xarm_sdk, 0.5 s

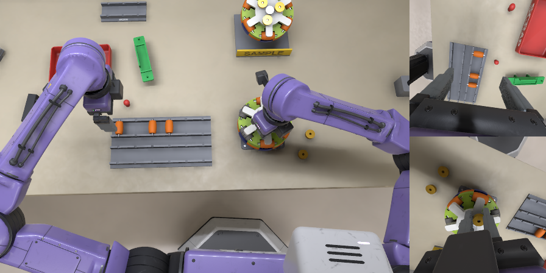R 424 -14 100, 0 0 -100, -56 83 0, 23. L 438 365 175, 0 0 -100, 100 7 0, 94. Base. Camera 142 132 963, 29 1 -96, 4 -100 0
right.set_servo_cartesian([423.6, -14.2, 99.9, 179.9, 0.0, -145.7])
right.set_gripper_position(212)
left.set_servo_cartesian([438.3, 364.7, 174.7, 179.9, 0.0, 94.2])
left.set_gripper_position(850)
base.move(0.0, 0.0, 0.0)

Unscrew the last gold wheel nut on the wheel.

right.set_servo_cartesian([422.2, -6.4, 99.4, 180.0, 0.0, -189.6])
right.set_gripper_position(348)
left.set_servo_cartesian([438.0, 364.7, 174.9, 179.9, 0.0, 94.2])
base.move(0.1, 0.0, 0.0)
